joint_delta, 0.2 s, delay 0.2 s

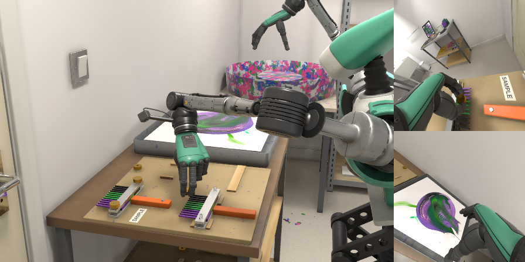R joints 160 81 -93 98 95 -105 18, 424 -420 332, 0 0 -100, 100 0 0, 96, tips 15 -12 123, 21 106 124, 4 106 125, -13 107 122, -28 104 102. L joints 132 36 -121 83 99 -115 157, 544 288 77, 1 2 -100, 50 -87 -1, 17, tips 15 -30 124, 23 -62 125, 6 -63 125, -10 -43 56, -22 -42 51. Torso joints 153. Base. Camera 243 1273 577, 25 -91 -32, -96 -26 0

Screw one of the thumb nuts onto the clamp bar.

R501500501498500499499500 L635550320560673535653485t501483495i499508497m499508496r500500500l500500500 B500500500
